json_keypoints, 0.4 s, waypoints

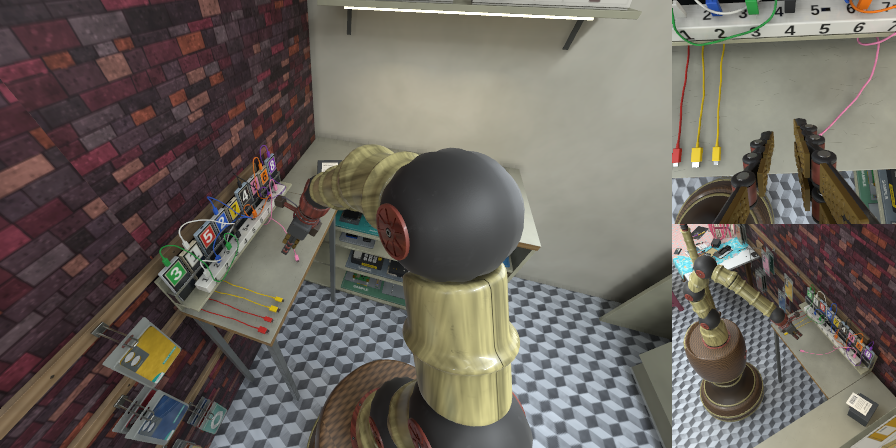R 556 -23 132, 36 27 -90, 61 -79 1, 22. Base. Camera 41 145 763, 58 -39 -71, -56 -83 0
{"arm": {"points": [513.3, -55.3, 239.8, 543.4, -6.7, 132.2, 569.0, -40.0, 132.5]}, "base": [0.0, 0.0, 0.000]}

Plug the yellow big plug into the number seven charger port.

{"arm": {"points": [442.2, 83.0, 201.3, 430.7, 100.0, 81.2, 456.3, 66.8, 81.4]}}
